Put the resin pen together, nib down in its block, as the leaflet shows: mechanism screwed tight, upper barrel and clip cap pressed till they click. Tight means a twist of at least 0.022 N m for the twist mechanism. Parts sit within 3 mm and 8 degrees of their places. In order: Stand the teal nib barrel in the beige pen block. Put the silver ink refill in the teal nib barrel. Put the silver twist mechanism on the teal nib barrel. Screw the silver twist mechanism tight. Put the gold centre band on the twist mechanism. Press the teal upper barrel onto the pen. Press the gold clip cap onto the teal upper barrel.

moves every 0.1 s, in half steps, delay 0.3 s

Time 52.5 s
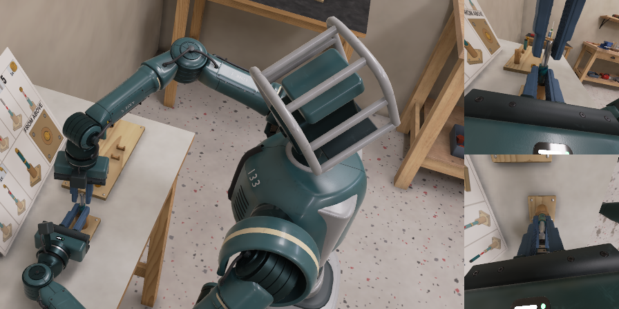C543 R464762480500600500600500508019e513695535 L464771481524500597597501476014e510765381

R500502500498384500500
R500500500500386500500
R500500500500386500500
R500500500500386500500e500504502
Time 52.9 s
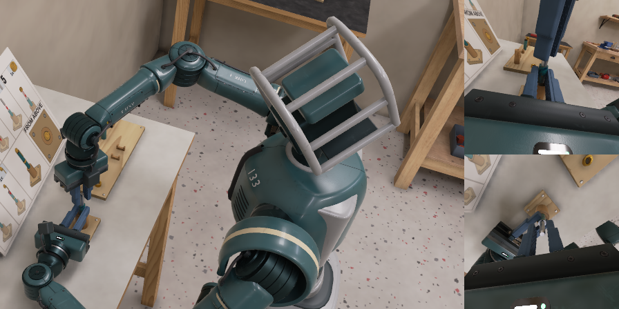C543 R464762480500600500561500579019e513698536 L464771481524500597597501476014e510765381

R500500500500386500500
R500500498500410500500
R500500500500454500500
hold
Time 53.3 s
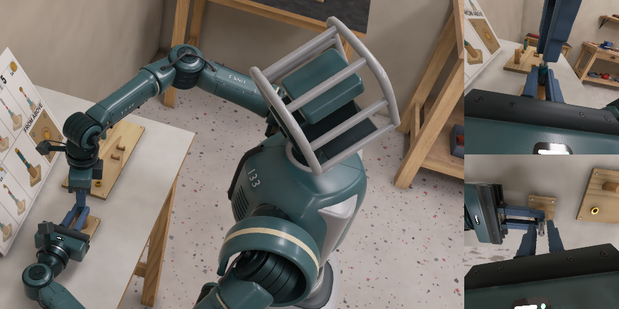C543 R464762480500600500482500598019e513700537 L464770481524500597597501476014e510765381

R500500500
hold
R500500500500500500480
R500500500
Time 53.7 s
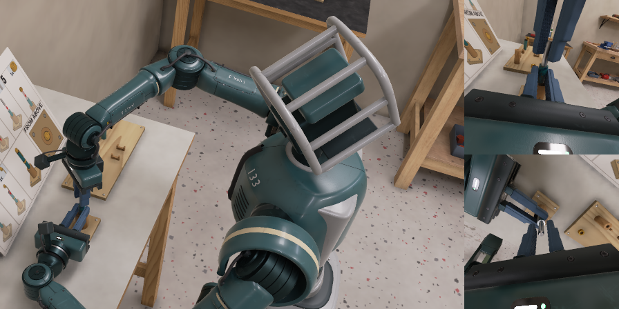C543 R464762480500600500444500583019e513701537 L464771481524500597597501476014e510765381

hold
hold
hold
hold
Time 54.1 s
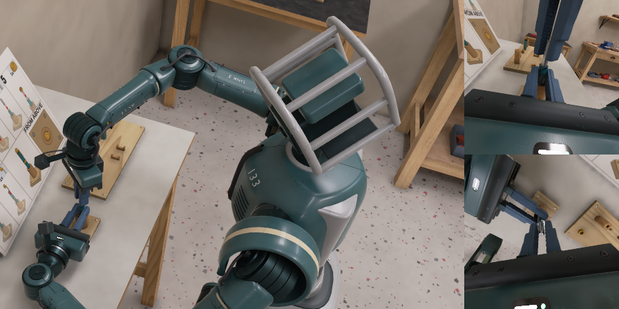C543 R464762480500600500444500583009e513701537 L464771481524500597597501476014e510765381

R500500500500524500500
R500500500500568500500
R500500500502598500500
R500500500502608500500
R500500500500610500500e502486498
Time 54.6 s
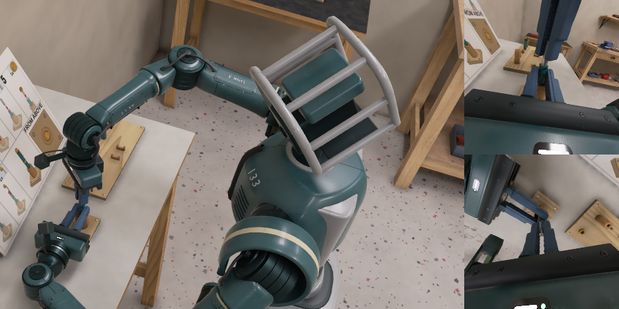C543 R464762480500600500450500586008e513701537 L464771481524500597597501476014e510765381

R500500500500610500500
R500500500500608500500
R500500500500608500500
R500500500500610500500
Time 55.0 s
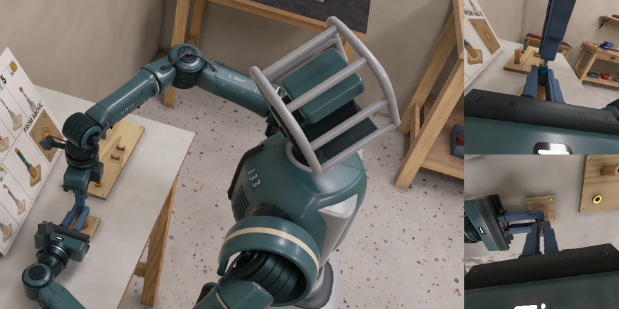C543 R464762480500600500523500597008e513699536 L464771481524500597597501476014e510765381

R500500500502610500500e502484494
R500500500502610500500
R500500500500610502500
R498502500500610502500
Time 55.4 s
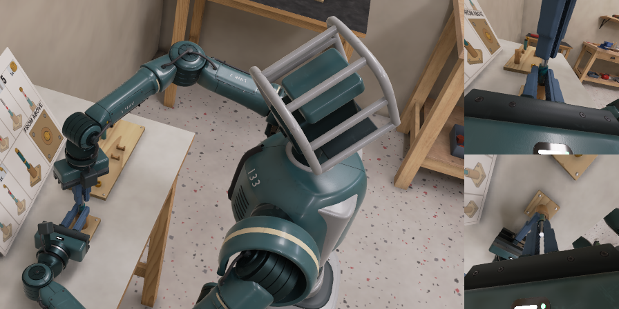C543 R464762480500600500586500551008e513697535 L464771481524500597597501476014e510765381

R498500500500608500500
R498500500502608500500e502484490
R498500500502610502500
R498500500502610502500
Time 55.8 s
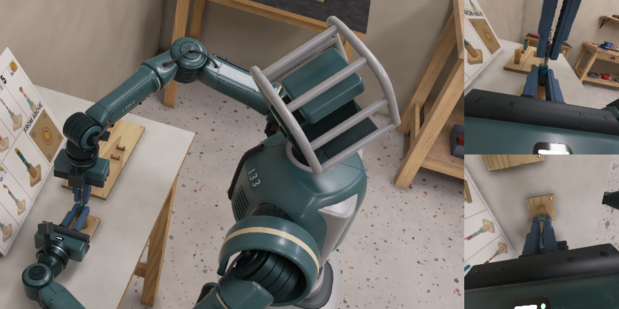C543 R464762480500600500596500473008e513694535 L464771481524500597597501476014e510765381

R498500500500610502500
R498500500502610502500e504478488
R498500500502610502500
R498500502502610502500
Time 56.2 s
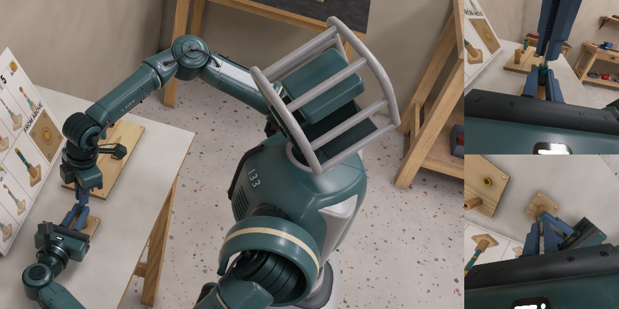C543 R464762480501600500548500412008e514691533 L464771481524500597597501476014e510765381

R498502502500610500500
R498502502502610500500
R498500502502610500500e506476482
R498500502502608502500
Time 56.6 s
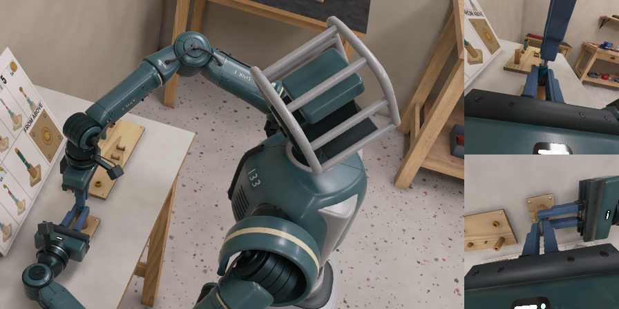C543 R464762480500600500470500404008e515687531 L464770481524500597597501476014e510765381

R498500502502610502500
R498500502502600500500
R498502502502582500500
R498500500502564500500
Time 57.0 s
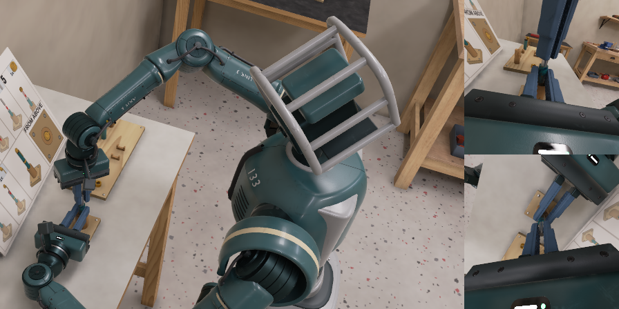C543 R464762480500600499411500455008e516683528 L464771481524500597597501476014e510765381

R500500500500552500500 L500500500500500500500
R498500500500536502500
R498500500500516502500
R498500500500504500500
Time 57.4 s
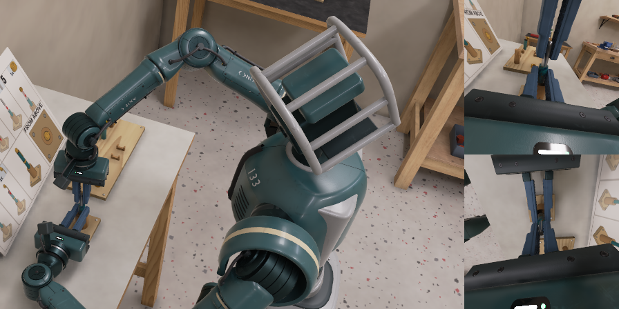C543 R464762480500600500401500515009e516680525 L464771481524500597597501476014e510765381

hold
hold
R500500500500500502524
hold
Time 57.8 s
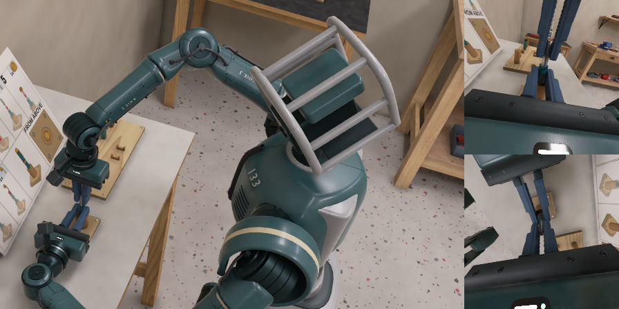C543 R464762480500600500405500531008e517679524 L464771481525500597597500475014e509765381

hold
hold
hold
hold
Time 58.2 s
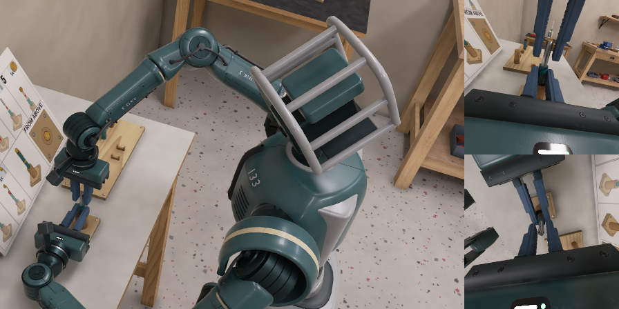C543 R464762480500600500405500531022e517679524 L464771481525500597597501475014e510765381

R500492500
R498478500
R500464506500490500500
R502456516500476500500
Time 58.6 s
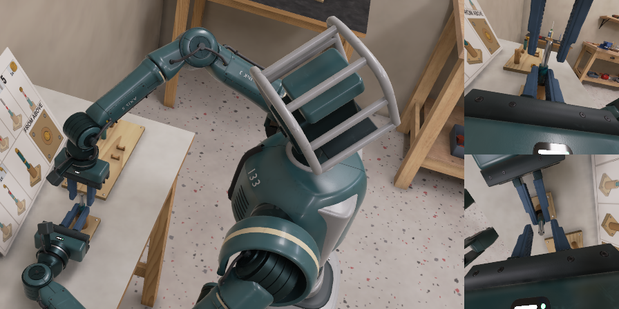C543 R464762480500600500405500531032e517679524 L464771481524500597597501476014e510765381

R505464534500464500500
R507486554500460498500
R509508568500460498500
R511520570500460500500
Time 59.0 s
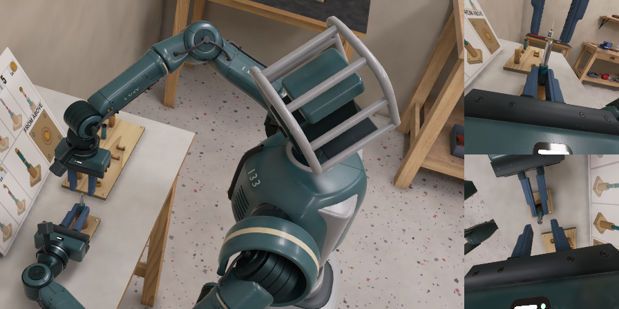C543 R464755483499600500402499520032e518676526 L464771481524500597597501476014e510765381

R511530566500460500500
R509538562500460500500
R509544558500460498500
R509548552500460500500
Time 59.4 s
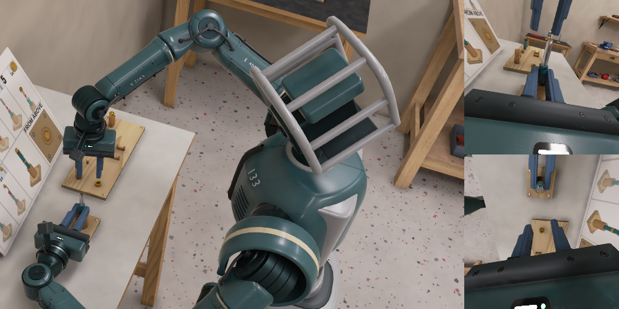C543 R466756496500600500400500490032e521676538 L464771481524500597597501476014e510765381

R507556544500460500500e503542542
R505562536500460500500e499552538
R505560526500462500500
R502552516500460500500
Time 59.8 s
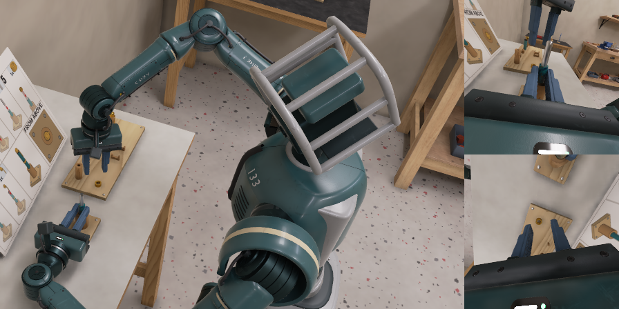C543 R468766508500600500408500461032e523681548 L464771481524500597597501476014e510765381

R502540506500464500500
R500524502500472500500
R500512500500482500500
R500504500
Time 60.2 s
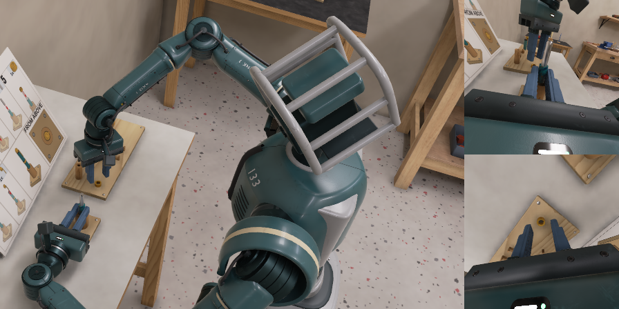C543 R468778513500600500423500436032e522690554 L464771481524500597597501476014e510765381

hold
hold
R500504502500500500496
R500508502
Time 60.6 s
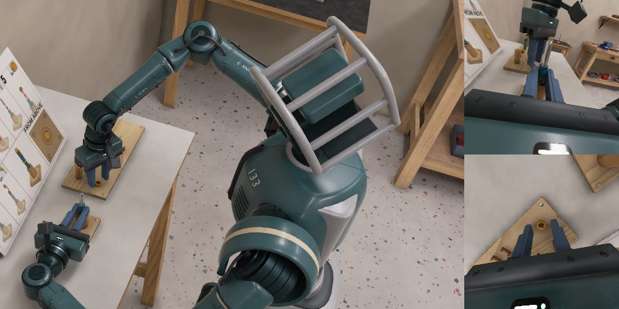C543 R468781513500600500430500428032e521693554 L464771481524500597597501476014e510765381

R502512502
R500512500
R500512500
R500508500
hold
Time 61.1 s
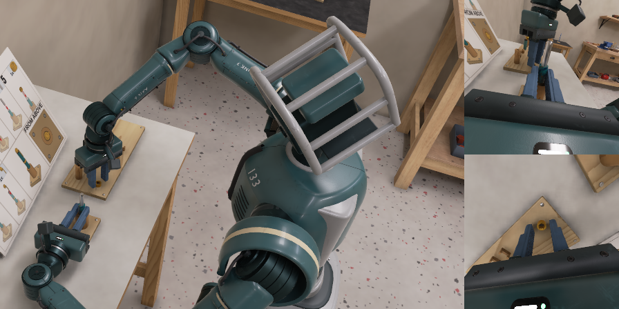C543 R469782513500600500430500428028e521694554 L464771481524500597597501476014e510765381

hold
R500500498500500500471
hold
R500500500
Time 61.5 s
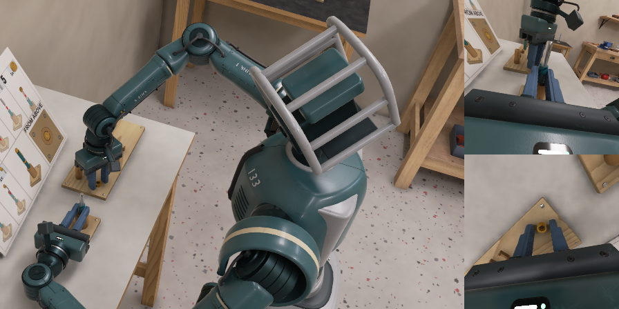C543 R469784513500600500430500428028e521694554 L464771481524500597597501476014e510765381

hold
hold
hold
R500484500500492500500
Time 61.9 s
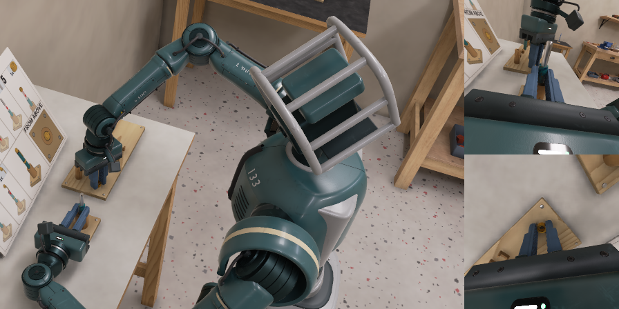C543 R469784513500600500430500428015e521694554 L464771481524500597597501476014e510765381

R500464500500482500500
R498440494500478500500
R498426486500478500500
R495416472500480500500
R491412458500478500500
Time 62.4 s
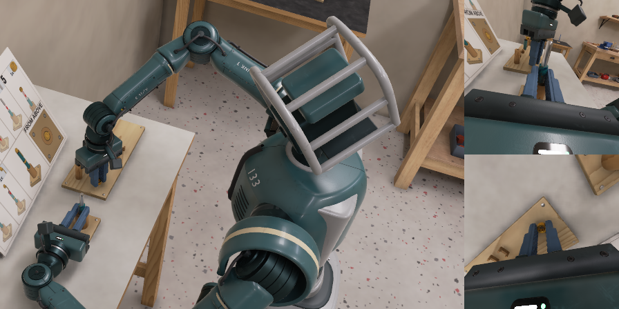C543 R469780513500600500435500424015e522693554 L464771481524500597597501476014e510765381

R489418438500478500500
R489434424500478500500
R486454412500480500500
R484470408500480500500e475492426
